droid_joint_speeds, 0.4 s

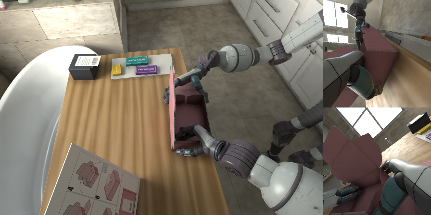R joints 29 23 -9 101 74 -40 31, 727 -109 44, 14 95 -28, 99 -15 1, 119, tips 22 -23 145, 30 145 142, 6 145 145. L joints 69 44 -62 98 71 -33 -72, 798 92 30, 73 -9 -67, 12 99 0, 18, tips 21 -40 153, 30 -82 155, 6 -76 154. Torso joints 495. Base. Camera 897 404 723, -7 -59 -81, -99 14 -2

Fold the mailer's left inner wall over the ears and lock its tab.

[0.00, 0.00, 0.00, 0.00, 0.00, 0.00, 0.00, 0.00, 0.001, 0.003, -0.001, 0.000, -0.001, 0.003, 0.000, -0.002, -0.001, 0.00, 0.01, 0.00, 0.01, 0.00, 0.01, 0.00, 1.00, 0.007, -0.077, -0.029, -0.002, 0.051, -0.016, 0.000, 0.017, -0.010, 0.000, 0.000, 0.000, 0.000]
